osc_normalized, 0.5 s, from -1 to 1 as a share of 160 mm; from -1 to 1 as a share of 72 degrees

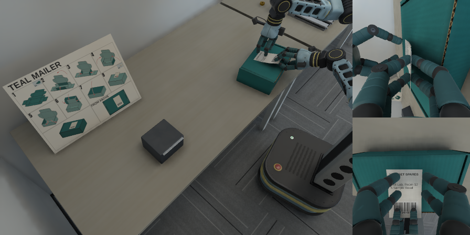R 464 -24 868, -1 3 -100, -2 -100 -3, 37, tips 19 -27 131, 19 26 131, -19 27 131, -19 -27 131. L 387 -9 858, 91 -2 -42, -42 0 -91, 0, tips 19 4 131, 19 -6 131, -19 -7 130, -19 4 130. Base. Camera 276 957 1619, 33 -47 -81, -83 -56 -1

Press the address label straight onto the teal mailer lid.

[-0.005, 0.029, -0.169, -0.006, -0.001, -0.001, 0.35, 0.000, 0.000, 0.000, 0.000, 0.000, 0.000, 0.000, 0.000, 0.000, 0.000, 0.000, 0.000, -0.001, -0.002, 0.001, 0.000, 0.000, 0.000, 1.00, 0.000, 0.000, 0.000, 0.000, 0.000, 0.000, 0.000, 0.000, 0.000, 0.000, 0.000, 0.000, 0.000, 0.000, 0.000]
